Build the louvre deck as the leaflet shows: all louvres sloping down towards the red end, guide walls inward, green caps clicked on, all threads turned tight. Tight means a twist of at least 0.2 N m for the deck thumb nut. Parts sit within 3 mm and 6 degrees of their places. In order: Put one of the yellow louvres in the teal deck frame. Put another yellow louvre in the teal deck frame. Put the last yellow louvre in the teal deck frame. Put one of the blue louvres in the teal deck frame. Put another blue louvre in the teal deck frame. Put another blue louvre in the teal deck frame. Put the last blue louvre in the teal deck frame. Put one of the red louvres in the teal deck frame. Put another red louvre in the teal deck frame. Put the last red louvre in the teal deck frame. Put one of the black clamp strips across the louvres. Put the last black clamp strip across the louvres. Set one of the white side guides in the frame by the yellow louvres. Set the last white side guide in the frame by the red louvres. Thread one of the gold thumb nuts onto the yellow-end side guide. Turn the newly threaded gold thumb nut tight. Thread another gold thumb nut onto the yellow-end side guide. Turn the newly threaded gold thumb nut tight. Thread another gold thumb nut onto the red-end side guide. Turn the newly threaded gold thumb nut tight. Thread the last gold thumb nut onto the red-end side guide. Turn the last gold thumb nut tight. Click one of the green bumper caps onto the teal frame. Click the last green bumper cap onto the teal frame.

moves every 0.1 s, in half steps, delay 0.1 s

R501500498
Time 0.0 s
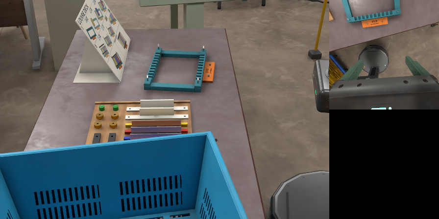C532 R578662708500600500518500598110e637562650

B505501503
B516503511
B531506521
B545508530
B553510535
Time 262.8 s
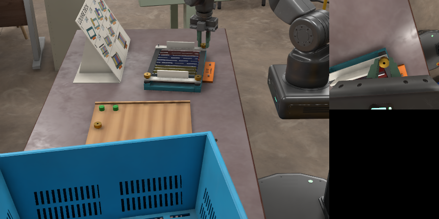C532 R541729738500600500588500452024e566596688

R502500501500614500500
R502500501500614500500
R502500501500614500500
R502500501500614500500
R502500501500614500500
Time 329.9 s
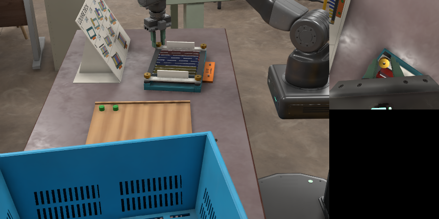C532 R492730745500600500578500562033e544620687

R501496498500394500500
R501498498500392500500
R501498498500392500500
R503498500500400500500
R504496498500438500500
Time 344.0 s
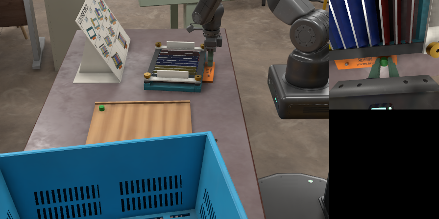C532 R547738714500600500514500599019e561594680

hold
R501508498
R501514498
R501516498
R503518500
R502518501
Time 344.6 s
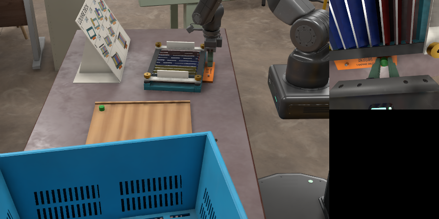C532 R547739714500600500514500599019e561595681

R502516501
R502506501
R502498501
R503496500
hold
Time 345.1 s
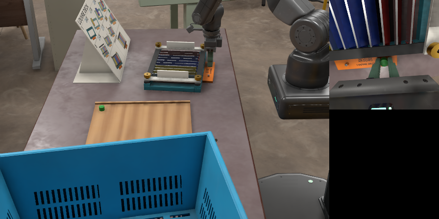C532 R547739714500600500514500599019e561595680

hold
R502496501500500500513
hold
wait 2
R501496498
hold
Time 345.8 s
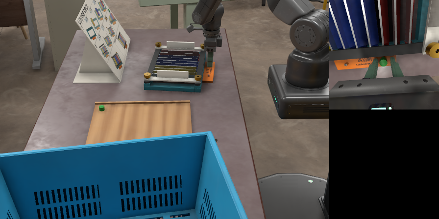C532 R547738714500600500514500599032e561594681

R502484497
R502460497
R496434495
R485416487500502500500
R468420472500506500500
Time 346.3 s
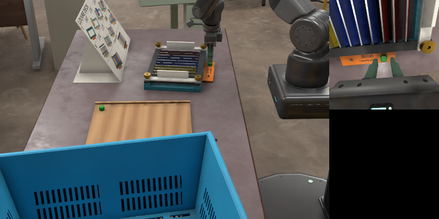C532 R546731714500600500514500599032e565589677

R445438453500506500500
R427462437500506500500
R418482430500506500500
R414494427500506500500
R413500426500506500500
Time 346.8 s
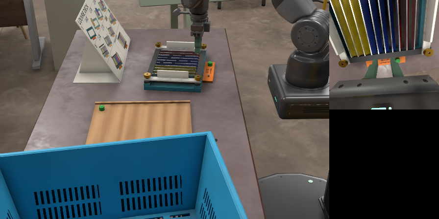C532 R531717701500600500519500598032e566581662

R411500425500506500500
R413500426499506502500
R413498426499506502500
R414498425499506502500
R414498425500506500500
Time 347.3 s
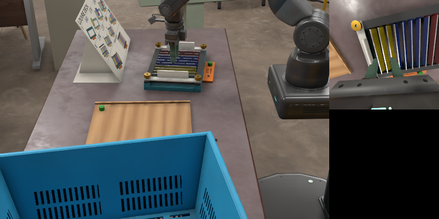C532 R507717682500600501525499597032e555585650

R413498426500506500500
R413500426499506502500
R413500426499506502500
R413498426499506502500
R413498426499506502500
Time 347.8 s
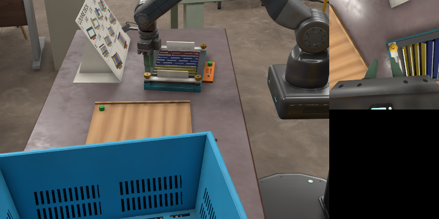C532 R483717662500600500530499595032e545593638

R414498427500506500500
R414498427500506500500
R413500429499506502500
R416504431499506502500
R428512440499506502500
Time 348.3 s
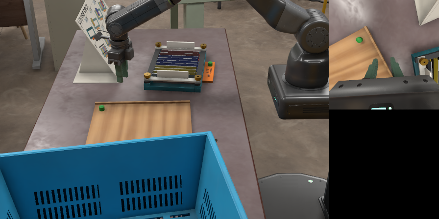C532 R460717643501600500535499594032e534605627

R439524448
R452538460499502502500
R467554471500502500500
R480556483
R491550491
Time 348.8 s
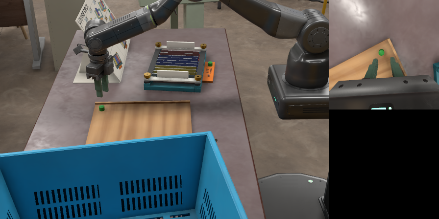C532 R444725630501600500539500592032e525622621

R498532499
hold
hold
hold
hold
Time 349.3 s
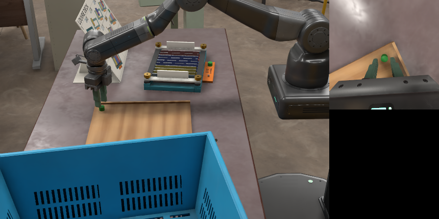C532 R443733629501600500539500592032e523628620

hold
R503498502
hold
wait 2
R500512500
R500524500
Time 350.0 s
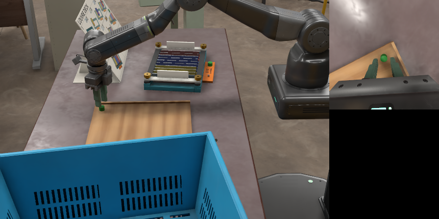C532 R443733629501600500539500592032e523627620

R500528500
R502522501
R503512500
R503504500
hold
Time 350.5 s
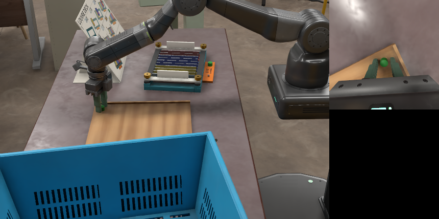C532 R443739629501600500539500592032e521631620

R502498501500500500468
hold
hold
hold
hold
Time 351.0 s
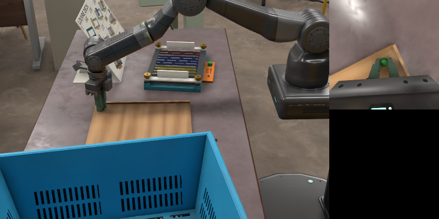C532 R443739629501600500539500592019e521632620

hold
R503472500
R504444501
R514422508499498502500
R530420517500494500500
R555432533500494500500
R577454547500494500500
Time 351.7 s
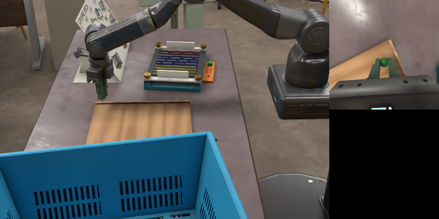C532 R446725631500600500537500593019e526620621

R591476555500492500500
R597490556501492498500
R599498558501494498500
R600498560500494500500
R601498559500492500500
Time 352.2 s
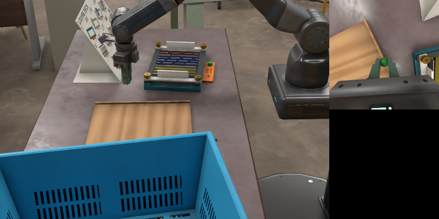C532 R469719645500600500531500595019e538600629

R601498559500492500500
R599500558501492498500
R599498558501494498500
R599498558501494498500
R601498559500492500500
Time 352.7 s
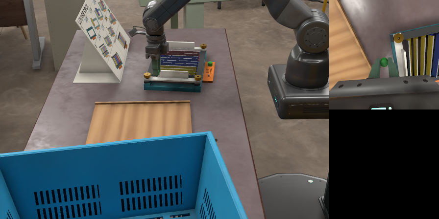C532 R495719660500600500525500597019e549588638

R599500558500492500500
R599498558500494500500
R599498558501494498500
R597500556501492498500
R590504553501494498500
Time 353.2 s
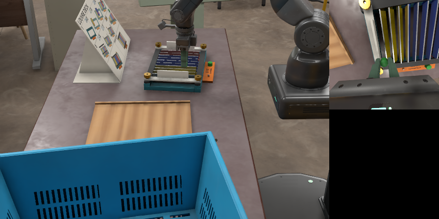C532 R521719676500600500518500598019e560581648

R580510546500494500500
R564520537
R550530529
R536542519501498498500
R522552511
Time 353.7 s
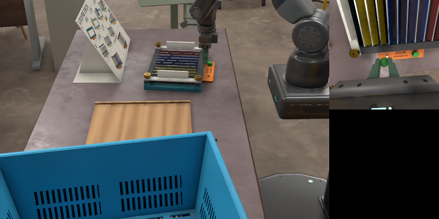C532 R541723688500600499514501599019e565580658

R509550504
R503542500
R501524498
hold
hold
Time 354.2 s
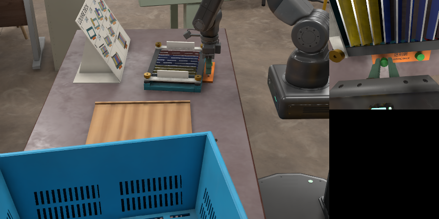C532 R543735689500600500513500599019e557588664

hold
hold
R502498497
hold
R501498496
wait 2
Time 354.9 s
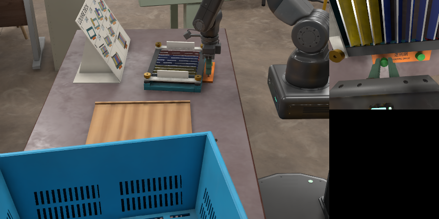C532 R543735689500600500513500599019e557588663

hold
R503504500
R502510501
R500512500
R501512498
R501512498
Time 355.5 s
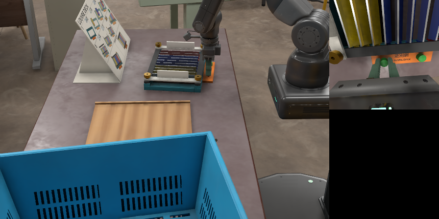C532 R543736689500600500513500599019e556589664

R503512500
hold
hold
R501508498
R501514498
R501516498
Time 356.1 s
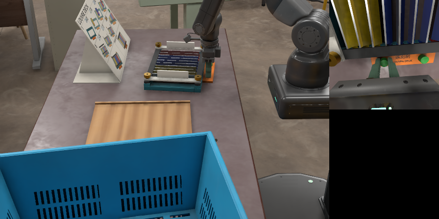C532 R543738689500600500513500599019e554591665

R503518500
hold
hold
R503506500
R503498500
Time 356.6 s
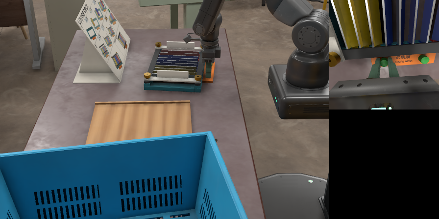C532 R543739689500600500513500599019e554591665

R503496500
hold
hold
R503494500500500500513
hold
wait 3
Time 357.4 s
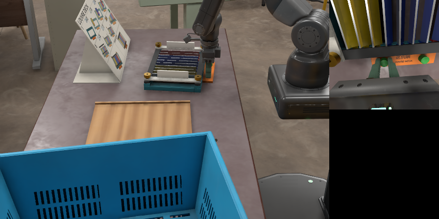C532 R543738689500600500513500599026e554591665

hold
R501488498
R501470498
R501446498
R504426498
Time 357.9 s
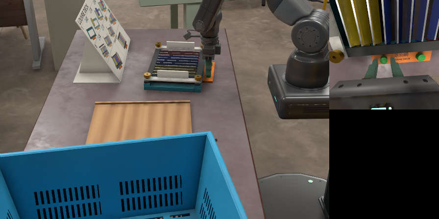C532 R543735689500600500513500599032e557588664

R510414493
R521408485
R533412479
R544420473
R548436468
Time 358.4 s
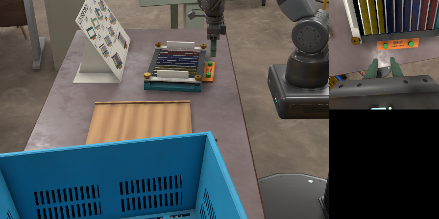C532 R548711686500600500513500599032e575573654

R544450470
R537466477
R526478484
R515486489
hold
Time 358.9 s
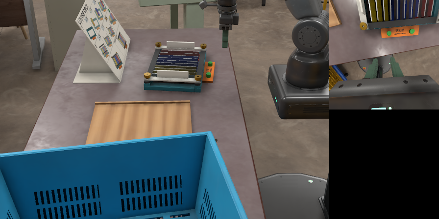C532 R558701680500600500513500599032e592564645

hold
R500500500
hold
hold
hold
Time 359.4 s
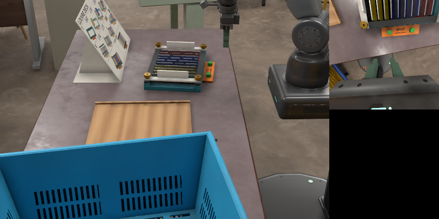C532 R558700679500600500513500599032e593564644

hold
hold
hold
hold
hold
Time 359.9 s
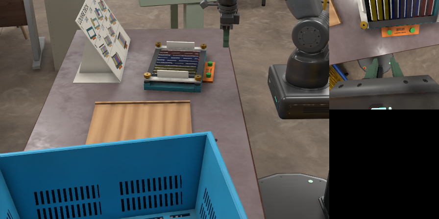C532 R558700680500600500513500599032e593564644

done
